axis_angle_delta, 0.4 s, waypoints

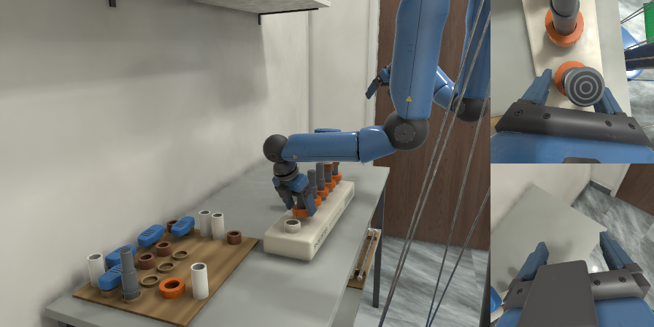R 489 -398 370, 65 -29 -71, -40 -91 0, 94. L 380 236 102, 1 -45 -89, -100 -4 0, 70. Base. Camera -314 1080 542, 71 -65 -27, -68 -73 -5

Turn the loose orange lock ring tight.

right position: 0.0 0.0 0.0
left position: -0.5 -0.3 0.0; rotation: 0.00 0.00 1.00 49.3
base: 0.0 0.0 0.0
